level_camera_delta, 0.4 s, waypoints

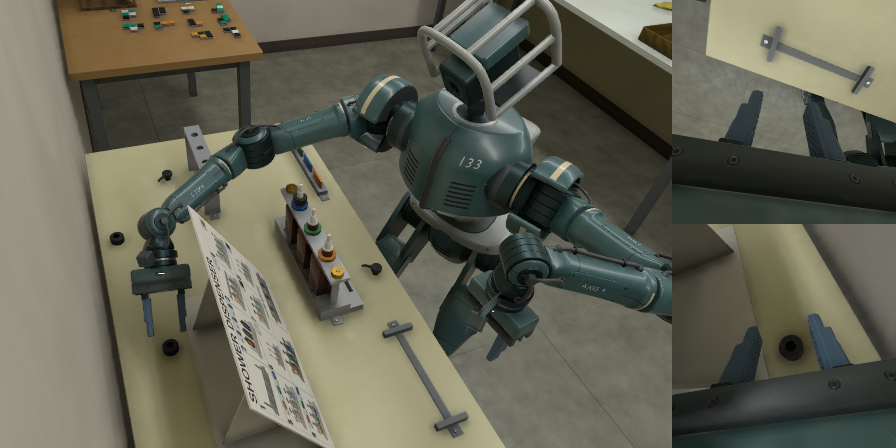R -250 927 636, 20 59 -78, -97 0 -24, 50. L 321 764 531, 0 100 0, -51 0 86, 44. Base. Camera 995, 6 69 72, 100 -9 0

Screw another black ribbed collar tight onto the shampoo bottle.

R500550500500500500500 L500500500 B500500500
